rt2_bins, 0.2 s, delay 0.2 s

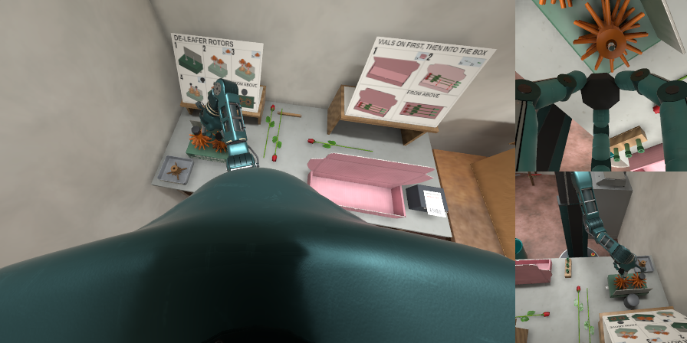R 533 160 207, 0 0 -100, 22 -98 0, 35, tips 0 -26 152, 22 12 152, -23 13 152. Base. Camera 87 -1 863, 38 -1 -93, -2 -100 0

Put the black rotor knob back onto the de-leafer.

0 134 131 122 128 128 142 220 128 128 128 128 128 128 128 128 128 128 128 128
